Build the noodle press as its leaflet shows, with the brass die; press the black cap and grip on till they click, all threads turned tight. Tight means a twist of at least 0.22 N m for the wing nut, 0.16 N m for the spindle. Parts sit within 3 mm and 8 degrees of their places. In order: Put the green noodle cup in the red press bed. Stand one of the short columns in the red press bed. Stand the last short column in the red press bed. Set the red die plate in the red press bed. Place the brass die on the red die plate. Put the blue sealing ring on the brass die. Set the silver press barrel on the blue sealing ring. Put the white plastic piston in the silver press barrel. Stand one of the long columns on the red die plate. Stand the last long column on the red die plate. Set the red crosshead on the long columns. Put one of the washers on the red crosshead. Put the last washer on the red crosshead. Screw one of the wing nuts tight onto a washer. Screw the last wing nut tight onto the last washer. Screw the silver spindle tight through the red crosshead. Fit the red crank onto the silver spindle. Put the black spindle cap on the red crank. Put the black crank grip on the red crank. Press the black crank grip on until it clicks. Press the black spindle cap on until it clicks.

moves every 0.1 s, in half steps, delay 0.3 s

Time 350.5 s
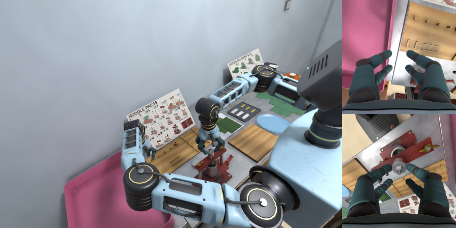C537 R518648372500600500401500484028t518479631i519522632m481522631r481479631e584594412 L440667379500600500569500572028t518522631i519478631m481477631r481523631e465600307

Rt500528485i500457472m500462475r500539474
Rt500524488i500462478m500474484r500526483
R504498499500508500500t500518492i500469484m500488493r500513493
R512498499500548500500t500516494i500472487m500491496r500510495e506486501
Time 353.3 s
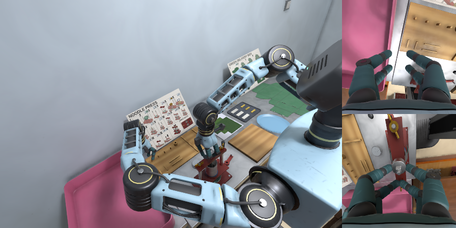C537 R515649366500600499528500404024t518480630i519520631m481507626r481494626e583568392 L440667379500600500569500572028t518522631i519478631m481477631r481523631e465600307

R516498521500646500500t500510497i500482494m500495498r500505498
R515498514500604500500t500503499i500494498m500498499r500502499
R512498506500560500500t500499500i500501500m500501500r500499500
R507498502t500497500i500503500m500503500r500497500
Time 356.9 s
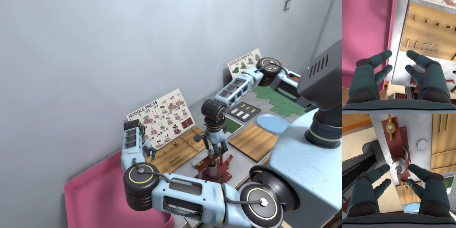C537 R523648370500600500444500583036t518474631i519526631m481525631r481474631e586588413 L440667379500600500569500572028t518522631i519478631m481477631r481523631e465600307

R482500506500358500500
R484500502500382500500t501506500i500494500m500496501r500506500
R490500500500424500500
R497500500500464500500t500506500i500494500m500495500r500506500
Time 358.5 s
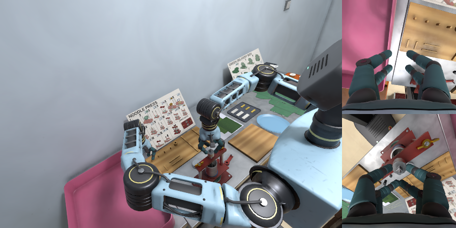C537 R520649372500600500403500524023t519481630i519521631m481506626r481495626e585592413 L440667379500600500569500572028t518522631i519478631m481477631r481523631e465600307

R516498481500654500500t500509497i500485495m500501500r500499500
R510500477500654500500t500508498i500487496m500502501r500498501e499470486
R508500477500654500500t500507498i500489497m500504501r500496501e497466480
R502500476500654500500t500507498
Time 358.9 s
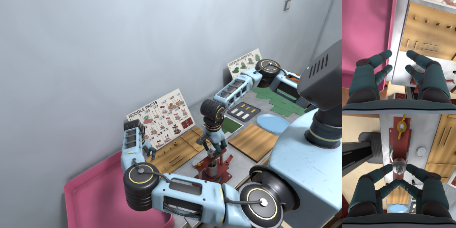C537 R523649369501600500456500590024t519481631i519521631m481507627r481493627e586588412 L440667379500600500569500572028t518522631i519478631m481477631r481523631e465600307

R496500478500654500500i500490497m500503501r500497501
R492500479500654500500i500488496m500500501r500500501
R488500484501654502500t500510497i500485495m500497499r500503499
R485500486501652502500i500484495m500495498r500505498e488466464
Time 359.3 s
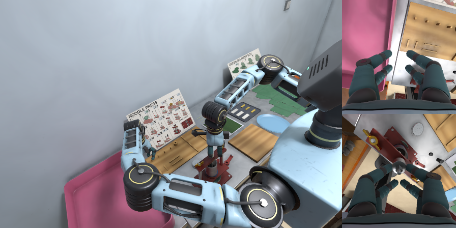C537 R523649365501600500542500591025t519480631i519521631m481511628r481490628e585582408 L440667379500600500569500572028t518522631i519478631m481477631r481523631e465600307

R482500493500652500500i500485495m500497498r500503498e488466461
R480500497500654500500i500487496m500499500r500501500
R481500502500654500500t500509498i500488497m500501501r500499501
R482500506500654500500i500489497m500502501r500498501
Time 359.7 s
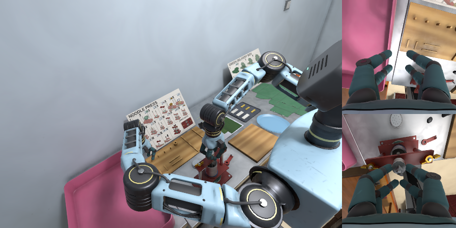C537 R520649362500600500597500526024t519480631i519520631m481508627r481493627e584577403 L440667379500600500569500572028t518522631i519478631m481477631r481523631e465600307

R484500512500654500500t500508498m500502501
R486500515500654500500t500507498i500492497m500503501r500497501
R490500520500654500500t500506499i500493498m500505502r500495502
R494500522500654500500i500494498
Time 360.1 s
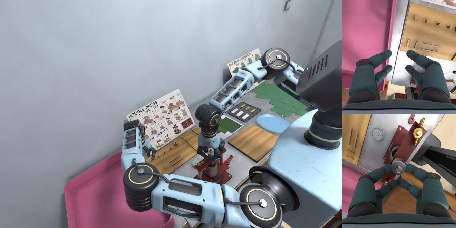C537 R516649363500600500581500442025t518480631i519520631m481509628r481492628e582572397 L440667379500600500569500572028t518522631i519478631m481477631r481523631e465600307

R501500524500654500500t500505499m500504501r500496501
R505500524500654500500e504468459
R511500522500652500500r500498500
R514500519500644500500t500503499i500495499r500499500
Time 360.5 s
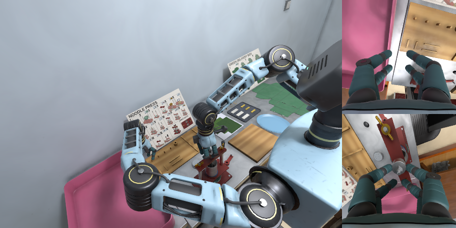C537 R515649367500600500506500400025t518480632i519521631m481514630r481487630e583567391 L440667379500600500569500572028t518522631i519478631m481477631r481523631e465600307

R514500515500606500500t500501500i500498500r500501500
R510500507500560500500t500499500i500501500r500499500
Rt500497500i500503500m500503500r500497500
Rt500495500i500505500m500505500r500495500
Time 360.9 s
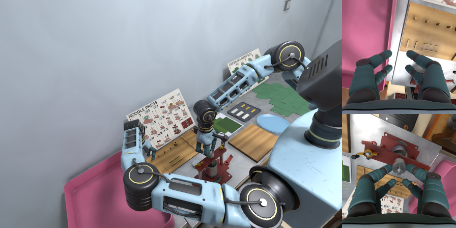C537 R516649370500600500431500427026t518480632i519522632m481515630r481486630e585562385 L440667379500600500569500572028t518522631i519478631m481477631r481523631e465600307

Rt500494500i500506500m500509501r500491501
Rt501497499i500502499m500508501r500491501
Rm500506501
hold
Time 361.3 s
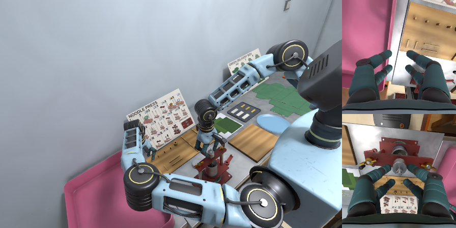C537 R516649371500600500424500435035t518475632i519526632m481519630r481481630e585561384 L440667379500600500569500572028t518522631i519478631m481477631r481523631e465600307

R500498497500478500500m500502500
R496498491500436500500
R492498486500396500500m500501500r500499500
R494498482501374502500
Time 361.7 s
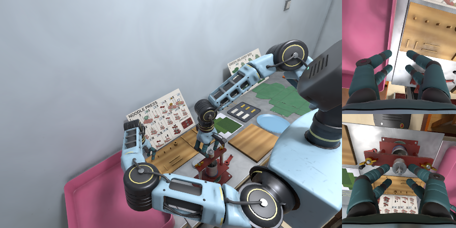C537 R516649371500600500426500433036t519474631i519526631m481525631r481475631e585561384 L440667379500600500569500572028t518522631i519478631m481477631r481523631e465600307

R497498480501368502500
R500498477500366500500
R505500476500366500500
R509500478500364500500
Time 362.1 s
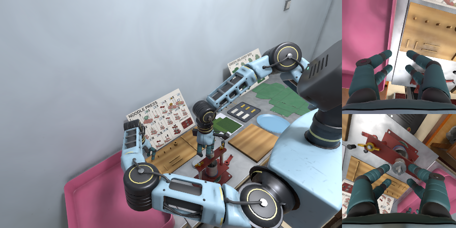C537 R515649368500600500481500402036t519474631i519526631m481526631r481474631e583565389 L440667379500600500569500572028t518522631i519478631m481477631r481523631e465600307

R513500480498364501500
R517498482498366501500
R520498487500366500500
R522500489500366500500
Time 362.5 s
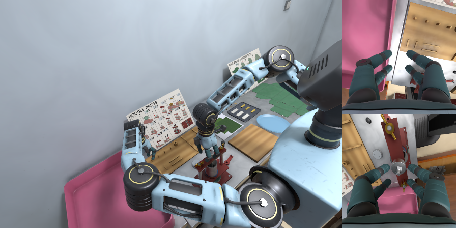C537 R515649364500600500556500417036t519474631i519526631m481526631r481474631e582570395 L440667379500600500569500572028t518522631i519478631m481477631r481523631e465600307

R522500493500364500500e504524529
R525500496500364500500
R524498502500366500500
R524498505500366500500
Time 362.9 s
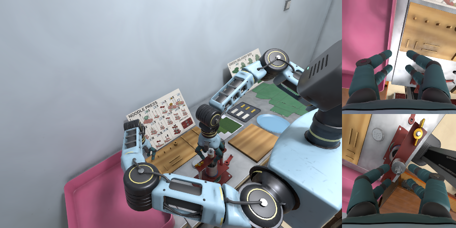C537 R518649362500600500598500480036t519474631i519526631m481526631r481474631e583575400 L440667379500600500569500572028t518522631i519478631m481477631r481523631e465600307

R520500507500388500500t500511500i500489500m500489500r500511500
R514500505500426500500
Rt500506500i500494500m500495500r500505500
Rt500508496i500487495m500489495r500511495
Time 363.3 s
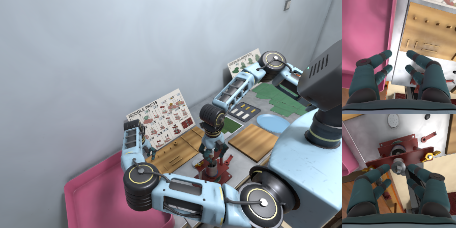C537 R522649363500600500585500553033t519476631i519525631m481524631r481476631e584579405 L440667379500600500569500572028t518522631i519478631m481477631r481523631e465600307

Rt500521489i500467482m500471483r500529483
Rt499532481i500454465m500459468r500541468
R504498499i500455466m500468474r500532475
Rt500534480i500453464m500469475r500531475
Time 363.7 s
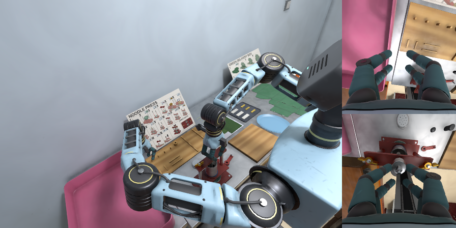C537 R522649363500600500576500565024t519480630i519520631m481508626r481492626e584580406 L440667379500600500569500572028t518522631i519478631m481477631r481523631e465600307

R503498498500508500500
R499498496500548500500
R491498492500594500500
R484498492500630500500e490472467
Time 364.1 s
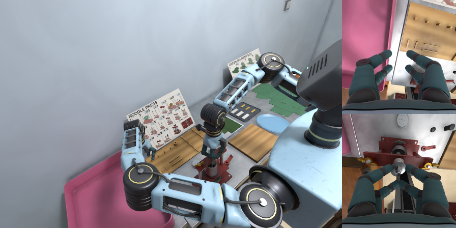C537 R522649363500600500576500565022t519481630i519519630m481505625r481495625e584580406 L440667379500600500569500572028t518522631i519478631m481477631r481523631e465600307

R482498496501646502500
R481498502501652502500
R482498506501652502500
R483498510501652502500
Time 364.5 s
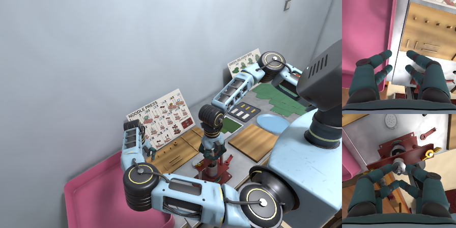C537 R520649362501600500600499509022t519481630i519519630m481505625r481495625e583576402 L440667379500600500569500572028t518522631i519478631m481477631r481523631e465600307

R486498515501652502500
R489498518501652502500
R494498522501652502500e501470464
R500498523500652500500e504468462
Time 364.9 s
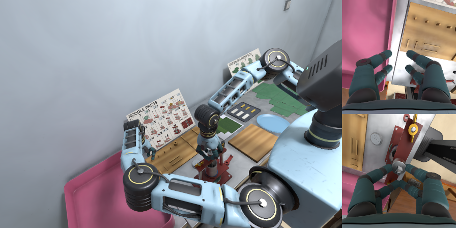C537 R516650364500600500571500429022t519481630i519519630m481505625r481495625e582572396 L440667379500600500569500572028t518522631i519478631m481477631r481523631e465600307

R502498523500646500500
R506498518500614500500
R507498512501580502500
R506498508501552502500
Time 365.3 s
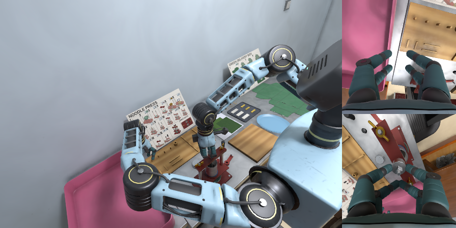C537 R514650367500600500492500400022t519481629i519519630m481505625r481495625e583567390 L440667379500600500569500572028t518522631i519478631m481477631r481523631e465600307

R506498505502540499500
R505498504502526499500
hold
hold
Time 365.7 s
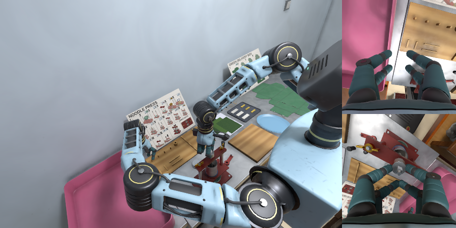C537 R515650369500600500454500411022t518481629i519519630m481505625r481495625e584564388 L440667379500600500569500572028t518522631i519478631m481477631r481523631e465600307

hold
Rt501526487i500461475m500475482r500525482
Rt500509497i500485494m500491495r500509495
Rt500499500i500501500m500501500r500499500
Rt500497500i500503500m500503500r500497500
R503498500t500495500i500504500m500504500r500496500
Rt501493501i500505500m500513503r500487503
